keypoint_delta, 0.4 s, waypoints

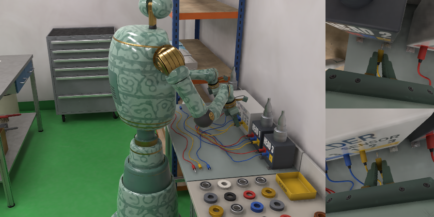R 402 845 1764, 36 93 6, 14 1 -99, 12. L 354 845 2112, 33 91 26, 12 23 -97, 12. Base. Camera 908, 0 39 92, 100 0 0

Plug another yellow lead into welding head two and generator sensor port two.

R521505504502500486498500510 L521503503500497512502503488 B500500500
